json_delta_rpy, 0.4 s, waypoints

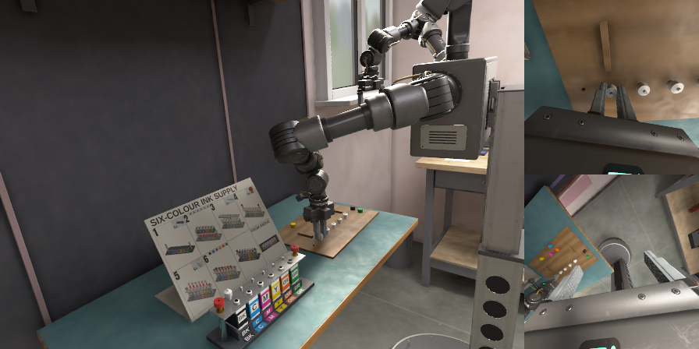R 420 -280 431, 0 -1 -100, -42 -91 0, 110. L 418 246 29, 0 0 -100, -32 -95 0, 18. Base. Camera -133 1209 606, 61 -74 -28, -78 -61 -10

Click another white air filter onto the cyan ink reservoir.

{"right": {"position": {"x": -0.3, "y": -0.2, "z": 0.5}}, "left": {"position": {"x": -0.4, "y": 0.1, "z": 11.9}, "rotation": {"roll": 0.1, "pitch": 0.2, "yaw": 0.0}, "grip": 0.08}, "base": {"forward": 0.2, "left": 0.0, "turn_left": 0.0}}
